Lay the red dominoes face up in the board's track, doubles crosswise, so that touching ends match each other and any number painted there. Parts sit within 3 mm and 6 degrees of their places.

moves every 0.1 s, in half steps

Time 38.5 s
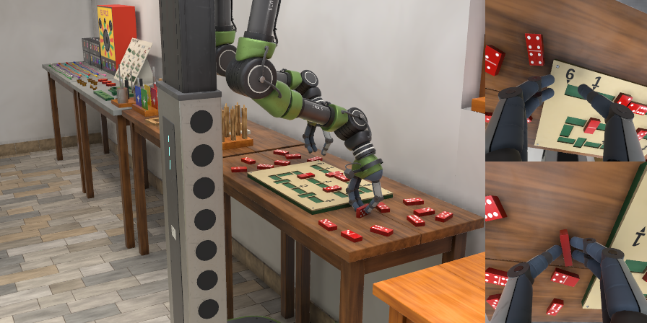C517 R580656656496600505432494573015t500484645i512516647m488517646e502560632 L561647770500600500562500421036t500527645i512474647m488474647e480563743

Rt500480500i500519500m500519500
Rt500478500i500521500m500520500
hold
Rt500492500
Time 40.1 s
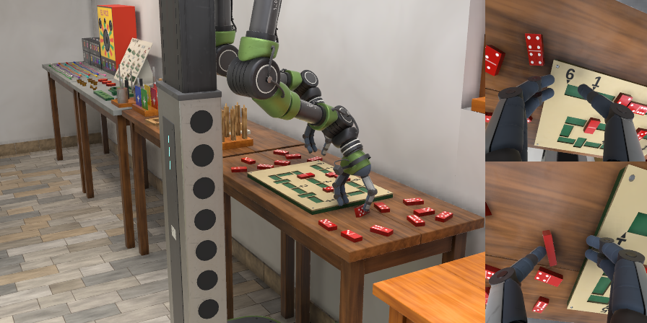C517 R574656662500600500429500570060t500460645i512539647m488536646e504559625 L561647770500600500562500421036t500527645i512474647m488474647e480563743

R484488516
R487484511m500504501
R496476502m500501500
R501474496
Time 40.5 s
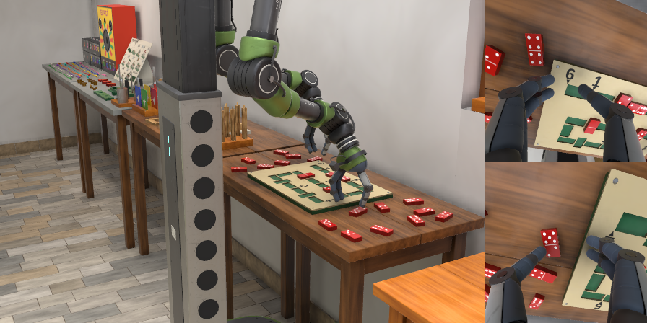C517 R572653664500600500429500570061t500460645i512539647m488539647e504559623 L561647770500600500562500421036t500527645i512474647m488474647e480563743

R505478494
R504486495
R501492498
R500494500
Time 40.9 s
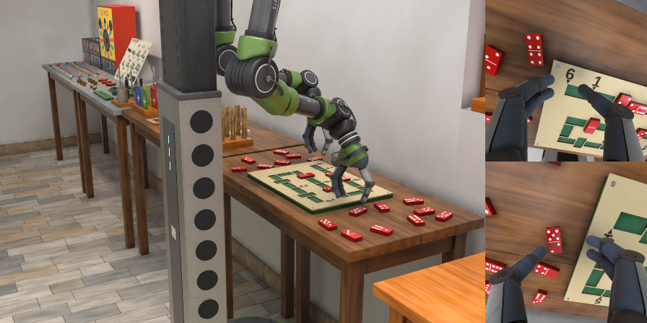C517 R573650663500600500429500570061t500460645i512539647m488539646e503558623 L561647770500600500562500421036t500527645i512474647m488474647e480563743

hold
hold
hold
R501486496t500504500i500496500m500496500
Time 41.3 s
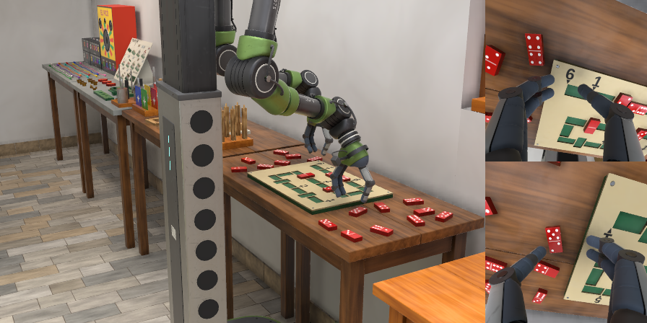C517 R573650663500600500429500570061t500460645i512539647m488539646e503558623 L561647770500600500562500421036t500527645i512474647m488474647e480563743

R505478494t500512500i500488500m500488500
R516492482t500512500i500488500
R523516472t500502500i500498500m500498500
R520530475499498502500t500505499i500495499m500496499
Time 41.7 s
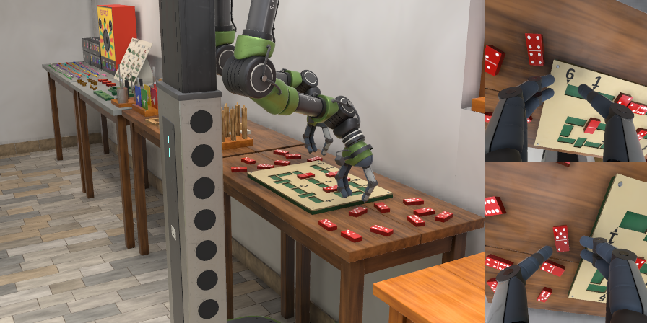C517 R576650660500600500429500570043t500469645i512530647m488530647e501558624 L561647770500600500562500421036t500527645i512474647m488474647e480563743

R512530487t500501500i500499500m500499500
R504520495t500506499i500495499m500495499
R500510497t500507499i500494499m500494500
Rt500500501i500499500m500500501
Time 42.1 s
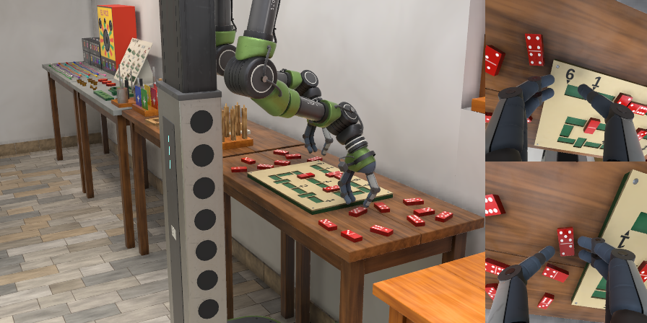C517 R577653659499600500428500570033t500475644i512525646m488526646e502559627 L561647770500600500562500421036t500527645i512474647m488474647e480563743

Rt500502500i500497500m500498500
Rt500497501i500502501m500501501
hold
R498506499
R498520499501502498500
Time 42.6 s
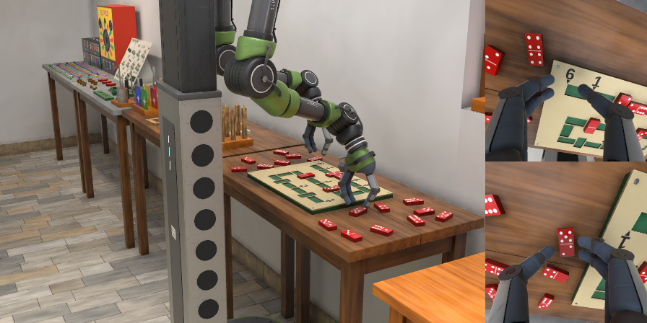C517 R577653659499600500428500570036t500473645i512526647m488526647e502559627 L561647770500600500562500421036t500527645i512474647m488474647e480563743

R498530499
R498532499
R499524502
R499514502
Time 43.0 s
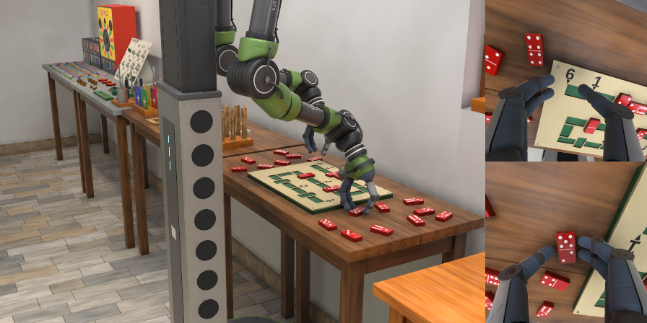C517 R577658659500600500429500570036t500473646i512526647m488526647e504560628 L561647770500600500562500421036t500527645i512474647m488474647e480563743

hold
hold
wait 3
Rt500505500i500495500m500494500 L499498502
L498496506
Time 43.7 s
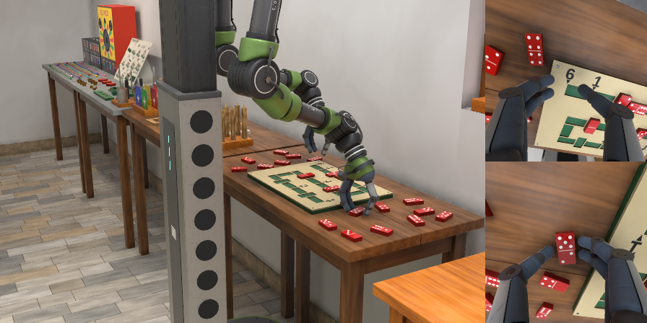C517 R577659659500600500429500570036t500473646i512526647m488526647e504560628 L561647770500600500562500421036t500527645i512474647m488474647e480563743

Rt500505500i500495500m500494500 L498496513
Rt500505500i500495500m500494500 L498498520500498500500
Rt500505500i500495500m500494500 L497500528
R498496499t500501500i500495500m500498499 L497500532500496500500
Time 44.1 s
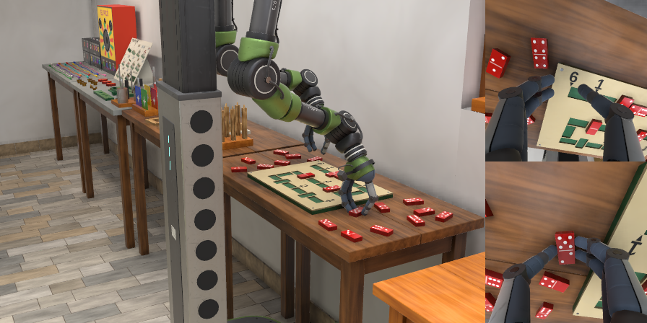C517 R577659659500600500429500570024t500479646i512520647m488520648e504560628 L561646774500600500562499422036t500527645i512474647m488474647e481563743

R498484499t500503499i500498499m500497499 L498498533
R495466504498496499500t500506497i500496498m500495497 L498498533
R477444525498478499500t500510496i500494497m500493497 L498500533502498501500
R451432551500454500500m500492498 L497500532
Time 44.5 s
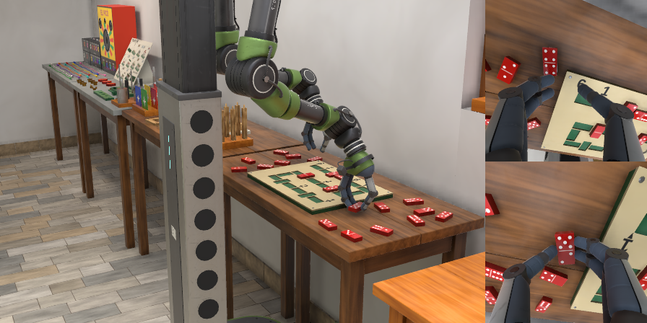C517 R576654661500600500426501568023t500479645i512520647m488519647e502559625 L561646779500600500564499423036t500527645i512474647m488474647e483563745

R424442578500430500500 L497502532502496501500
R407462595500414500500m500492498 L497504532
R397482606502404501500t500508498 L498508530
R393494610502400501500 L499512529500498500500
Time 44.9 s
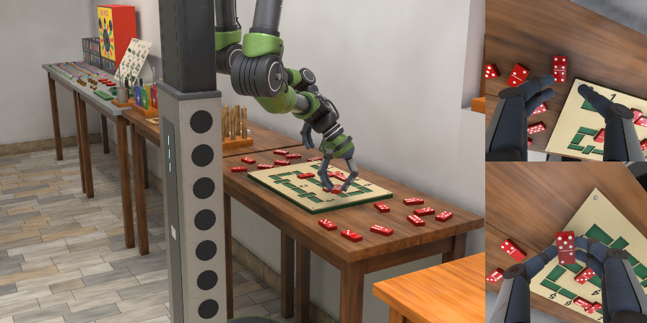C517 R562646675501600499404501528022t500480645i512520646m488519647e508556611 L561647785500600500565500424036t500527645i512474647m488474647e486563747

R393502610500400503500 L497518525
R396508607500404503500 L499520522
R408516594500416503500 L498520513
R423522575502432501500 L498518506
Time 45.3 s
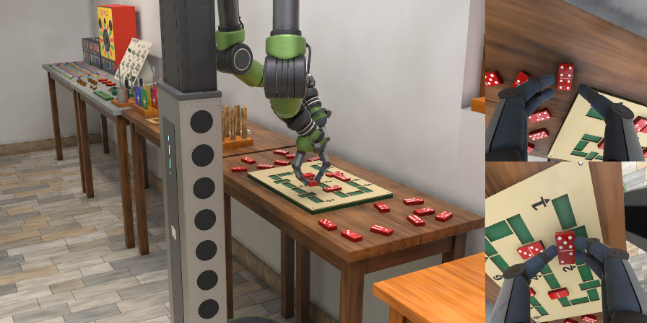C517 R545647693501600499404501473022t500480645i512520646m488519647e523557610 L561651789500600500565500424036t500527645i512474647m488474647e489563749

R451526548502456501500 L497514500
R472526525 L498510499
R490518507502492501500
hold
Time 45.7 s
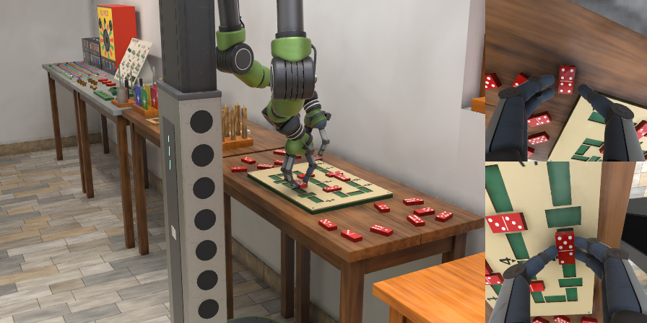C517 R539651699501600500411501455022t500480645i512520646m488519647e526559614 L561653789500600500565500424036t500527645i512474647m488474647e489563750

R498502499502498501500
hold
hold
hold
hold
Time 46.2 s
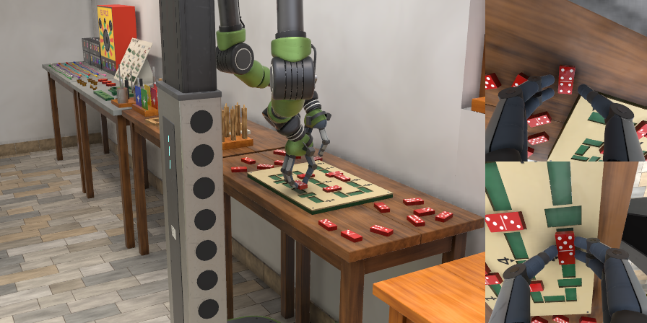C517 R539652699500600500411500454022t500480645i512520646m488519647e526559614 L561653789500600500565500424036t500527645i512474647m488474647e489563750

hold
L497498498
hold
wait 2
R498508499 L498512499501498498500
